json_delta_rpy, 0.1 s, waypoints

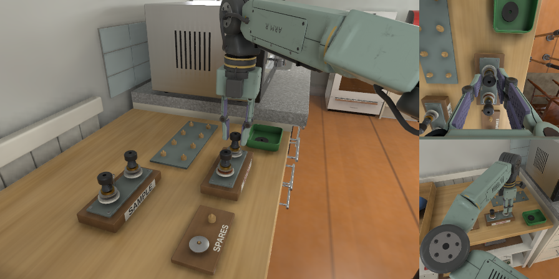R 700 0 90, 0 0 -100, -100 5 0, 32. Camera 620 544 369, 22 -85 -48, -97 -26 1

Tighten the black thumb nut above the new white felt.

{"arm": {"position": {"x": 0.4, "y": 0.3, "z": 0.3}, "rotation": {"roll": -0.3, "pitch": -0.2, "yaw": 40.5}}}
